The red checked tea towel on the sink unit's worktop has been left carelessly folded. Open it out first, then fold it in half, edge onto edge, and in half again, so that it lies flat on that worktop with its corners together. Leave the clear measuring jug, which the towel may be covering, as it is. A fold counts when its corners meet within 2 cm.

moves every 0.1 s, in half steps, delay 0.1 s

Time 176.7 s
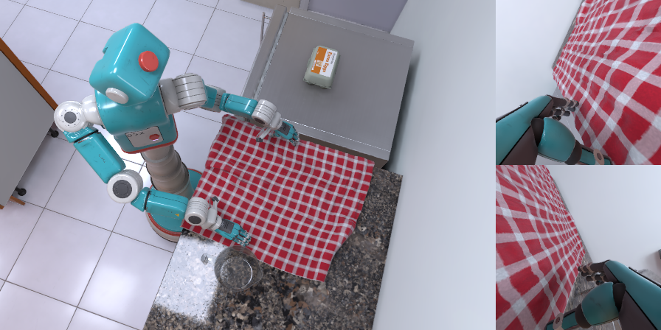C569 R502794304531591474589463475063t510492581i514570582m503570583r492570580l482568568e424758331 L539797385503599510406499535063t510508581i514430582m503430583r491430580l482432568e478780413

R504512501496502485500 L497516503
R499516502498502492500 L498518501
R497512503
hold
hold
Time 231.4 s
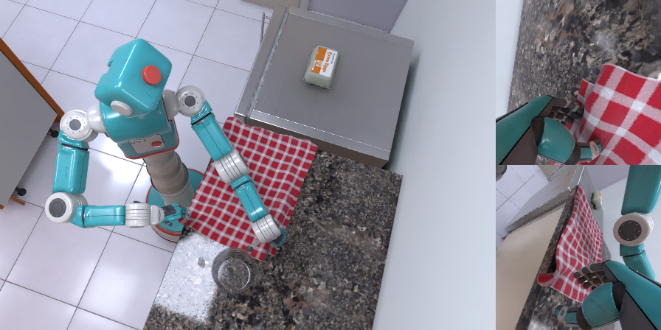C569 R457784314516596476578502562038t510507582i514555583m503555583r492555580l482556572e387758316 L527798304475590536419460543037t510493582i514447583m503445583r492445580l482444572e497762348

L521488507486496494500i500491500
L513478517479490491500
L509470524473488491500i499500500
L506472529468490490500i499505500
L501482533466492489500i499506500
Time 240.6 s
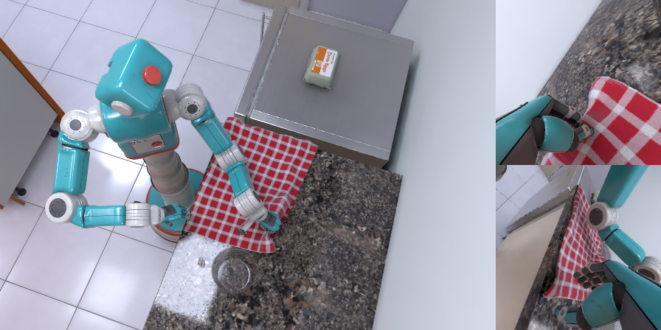C569 R457784314516596476578502562038t510507582i514555583m503555583r492555580l482556572e387758316 L526794310498600495406500535000t511476582i514466583m503468583r491470581l482469573e495782365

L513520515500494500500
L509524508
L505524505
L502516501
hold
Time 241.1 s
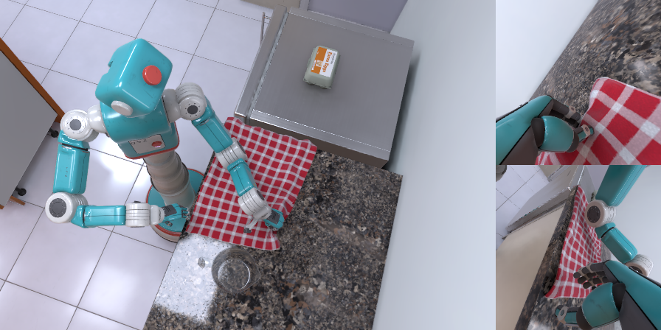C569 R457784314516596476578502562038t510507582i514555583m503555583r492555580l482556572e387758316 L529799311498600495405500532000t511476582i514466583m503468583r491470581l482469573e495783367

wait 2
Lt505464474i497523485m501512492
Lt503473484i498514492m500504496r500495501l499497501
Lt500497498i500495500m499488500r499484502l497484502
Lt499517500i500478500m500477499r500476500l499476500
Lt498521500i499481499m501479499r501481499l500479499
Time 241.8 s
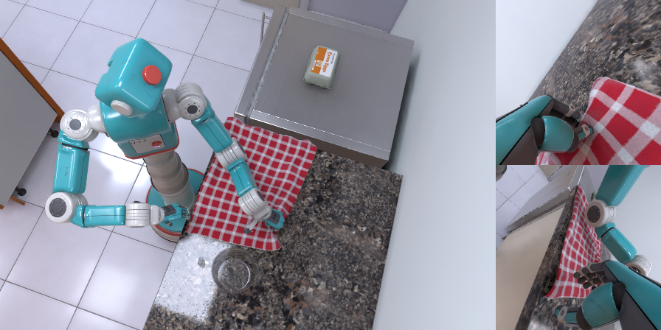C569 R457784314516596476578502562038t510507582i514555583m503555583r492555580l482556572e387758316 L529799311498600495405500532002t511474581i514462583m502462583r490461582l480462574e495783367

Lt498523500i499481498m501484499r501487498l502486498
Lt499510500i500493499m500494500r501494499
Ll501495499
Lt500499500
Li500501500l500497499
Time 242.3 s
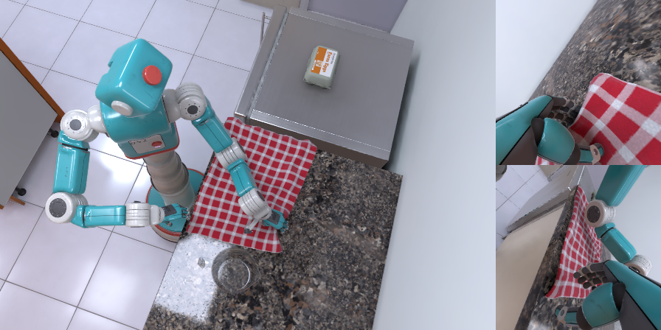C569 R457784314516596476578502562038t510507582i514555583m503555583r492555580l482556572e387758316 L529799311498600495405500532043t509496582i514443583m502443583r491444581l482444573e495784367

Ll499497499
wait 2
L499486502501502498500
L501474502503504495500
L502464501502506493500
L502458501504508493500
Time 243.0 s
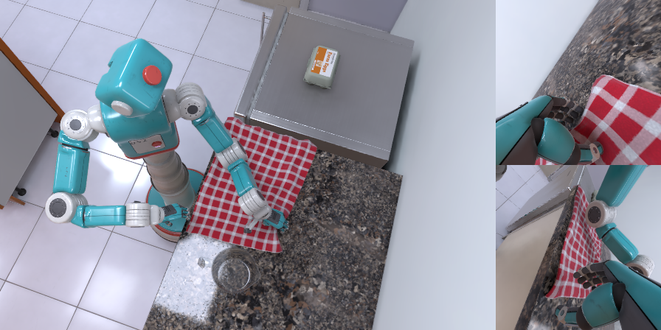C569 R457784314516596476578502562038t510507582i514555583m503555583r492555580l482556572e387758316 L529796311501600496406502534041t509495582i514444582m502443583r491444581l482443573e496782366

L502460499504508493500
L500468500502508493500
L499482502
hold
L499498502
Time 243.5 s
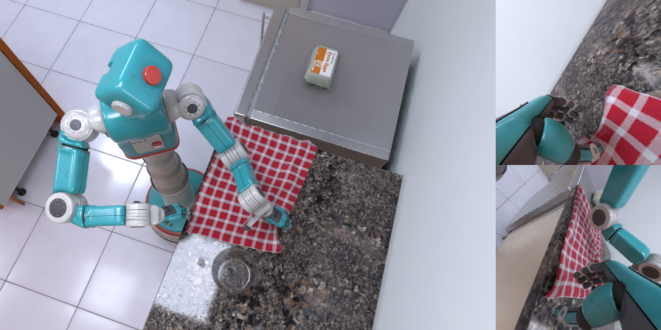C569 R457784314516596476578502562038t510507582i514555583m503555583r492555580l482556572e387758316 L530789311505600498408506539041t509495582i514444582m502443583r491444581l482443573e498780365

hold
hold
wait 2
R497488503e505504505 L496486501e496488493
R497472503e509498510 L496470501e488474489
R497458503e512488511 L497458503e482462487
